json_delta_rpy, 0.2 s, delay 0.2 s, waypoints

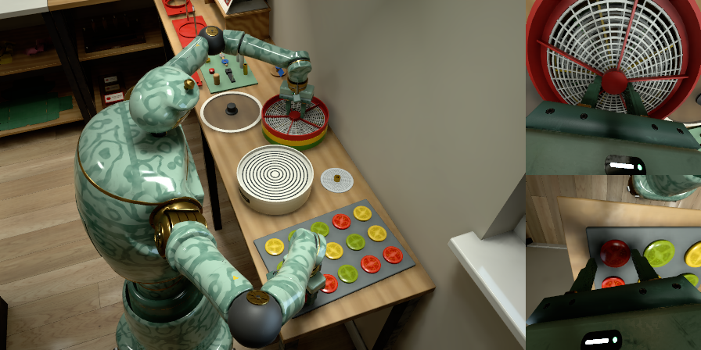R 350 -346 42, 1 0 -100, -30 95 0, 62. L 587 288 69, 0 -1 -100, -80 60 -1, 40. Base. Camera 78 -827 1107, 22 63 -75, 94 -33 0

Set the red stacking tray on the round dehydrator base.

{"right": {"position": {"x": 0.0, "y": 0.0, "z": 0.1}, "rotation": {"roll": -0.4, "pitch": 0.0, "yaw": -0.3}}, "left": {"position": {"x": -13.4, "y": -18.7, "z": 33.4}, "rotation": {"roll": 0.2, "pitch": 0.4, "yaw": 0.5}, "grip": 0.23}, "base": {"forward": 0.2, "left": -0.2, "turn_left": 0.0}}
